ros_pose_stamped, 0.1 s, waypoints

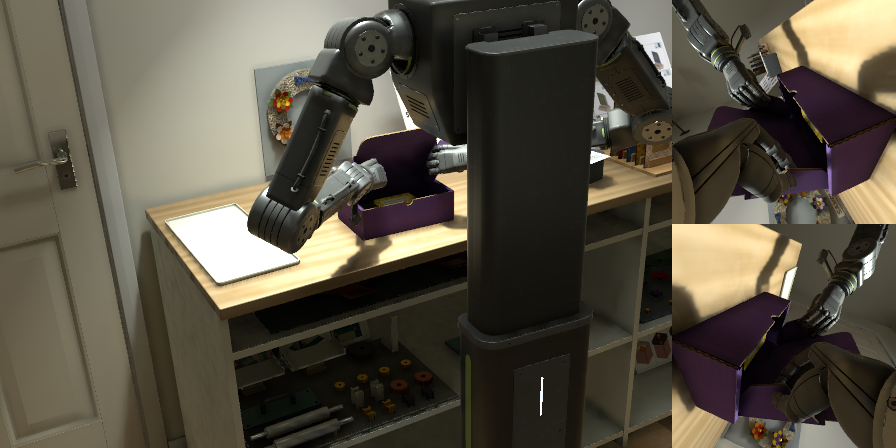R 434 -114 961, 92 4 -39, -1 100 7, 3, tips 12 31 102, 17 48 102, 3 44 107, -11 44 104, -24 43 92. L 427 78 962, 92 3 -39, -6 100 -7, 0, tips 10 -25 103, 17 -33 102, 4 -36 104, -10 -38 101, -23 -69 92. Base. Camera -1139 696 1597, 87 -30 -40, -36 -93 -7
right_pose: {position: {x: 0.4338, y: -0.1136, z: 0.9613}, orientation: {x: 0.014, y: 0.834, z: 0.035, w: 0.550}}
right_gripper: {position: 0.0031}
right_thumb: {thumb_x: 0.0122, thumb_y: 0.0308, thumb_z: 0.1018}
right_index: {index_x: 0.0172, index_y: 0.0485, index_z: 0.1019}
right_middle: {middle_x: 0.0029, middle_y: 0.0444, middle_z: 0.1067}
right_ring: {ring_x: -0.0112, ring_y: 0.0437, ring_z: 0.1039}
right_little: {little_x: -0.0245, little_y: 0.0427, little_z: 0.0922}
left_pose: {position: {x: 0.4270, y: 0.0779, z: 0.9617}, orientation: {x: -0.047, y: 0.833, z: -0.013, w: 0.552}}
left_gripper: {position: 0.0000}
left_thumb: {thumb_x: 0.0096, thumb_y: -0.0251, thumb_z: 0.1029}
left_index: {index_x: 0.0169, index_y: -0.0334, index_z: 0.1020}
left_middle: {middle_x: 0.0037, middle_y: -0.0358, middle_z: 0.1040}
left_ring: {ring_x: -0.0103, ring_y: -0.0384, ring_z: 0.1007}
left_little: {little_x: -0.0231, little_y: -0.0695, little_z: 0.0922}
base: {forward: 0.0000, left: 0.0000, turn_left: 0.000}

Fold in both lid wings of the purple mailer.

right_pose: {position: {x: 0.4262, y: -0.1149, z: 0.9657}, orientation: {x: 0.016, y: 0.834, z: 0.035, w: 0.550}}
right_gripper: {position: 0.0248}
right_thumb: {thumb_x: 0.0132, thumb_y: 0.0167, thumb_z: 0.1033}
right_index: {index_x: 0.0172, index_y: 0.0640, index_z: 0.1045}
right_middle: {middle_x: 0.0034, middle_y: 0.0590, middle_z: 0.1058}
right_ring: {ring_x: -0.0107, ring_y: 0.0588, ring_z: 0.1034}
right_little: {little_x: -0.0234, little_y: 0.0608, little_z: 0.0922}
left_pose: {position: {x: 0.4267, y: 0.0784, z: 0.9616}, orientation: {x: -0.047, y: 0.833, z: -0.012, w: 0.552}}
left_thumb: {thumb_x: 0.0159, thumb_y: -0.0575, thumb_z: 0.0859}
left_index: {index_x: 0.0138, index_y: -0.0162, index_z: 0.0900}
left_middle: {middle_x: 0.0046, middle_y: -0.0267, middle_z: 0.0980}
left_ring: {ring_x: -0.0098, ring_y: -0.0361, ring_z: 0.0995}
left_little: {little_x: -0.0231, little_y: -0.0701, little_z: 0.0922}
base: {forward: 0.0003, left: 0.0002, turn_left: 0.000}
